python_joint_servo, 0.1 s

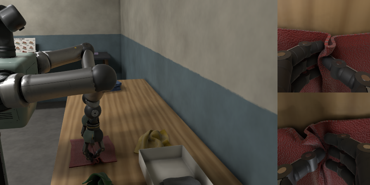R joints 100 9 -117 116 -62 0 14, 371 -12 22, -4 0 -100, -100 -1 4, 3, tips 0 -7 142, 23 10 145, 0 14 147, -23 9 144. L joints 103 37 -125 131 -62 -8 -2, 362 178 22, -2 0 -100, 100 1 -2, 4, tips 0 7 142, 23 -8 144, 0 -15 146, -23 -9 145. Torso joints 703. Base. Camera 377 -1132 674, 18 94 -29, 98 -19 0
right.servo_j([1.738, 0.157, -2.046, 2.019, -1.083, -0.005, 0.237])
right.gripper.move(0.003)
right.move_thumb(0.000, -0.007, 0.142)
right.move_index(0.023, 0.010, 0.145)
right.move_middle(0.000, 0.014, 0.147)
right.move_ring(-0.023, 0.009, 0.144)
left.servo_j([1.794, 0.653, -2.184, 2.280, -1.089, -0.142, -0.034])
left.gripper.move(0.004)
left.move_thumb(0.000, 0.007, 0.142)
left.move_index(0.023, -0.008, 0.144)
left.move_middle(0.000, -0.015, 0.146)
left.move_ring(-0.023, -0.009, 0.145)
torso.move(0.703)
base.move(0.000, 0.000, 0.000)

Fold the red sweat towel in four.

right.servo_j([1.762, 0.165, -2.025, 2.045, -1.100, 0.003, 0.265])
right.gripper.move(0.000)
right.move_thumb(0.000, 0.001, 0.139)
right.move_index(0.023, 0.006, 0.144)
right.move_middle(0.000, 0.006, 0.144)
right.move_ring(-0.023, 0.006, 0.144)
left.servo_j([1.824, 0.662, -2.166, 2.303, -1.109, -0.114, -0.014])
left.gripper.move(0.000)
left.move_thumb(0.000, 0.000, 0.139)
left.move_index(0.023, -0.006, 0.143)
left.move_middle(0.000, -0.007, 0.144)
left.move_ring(-0.023, -0.006, 0.144)
